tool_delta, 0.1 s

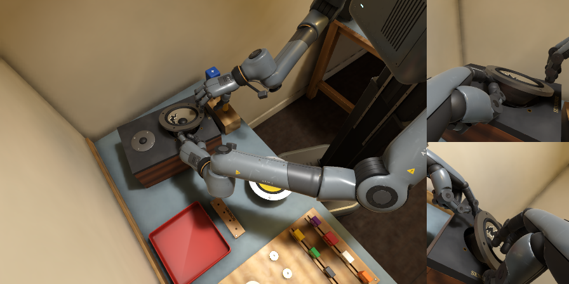R -77 725 530, -42 90 -8, -87 -43 -25, 36, tips 16 20 123, 26 73 125, 6 73 125, -15 74 121. L -118 765 419, 4 72 69, 93 23 -30, 0, tips 35 -77 94, 30 -111 120, 6 -40 64, -13 -38 59. Base. Camera 928, -7 87 48, 100 9 0

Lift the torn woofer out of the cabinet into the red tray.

R510500503486491510499t500500500i500501500m500499499r500500500 L502500500500500501500t500500500i500498499m500500500r500500500 B500500500
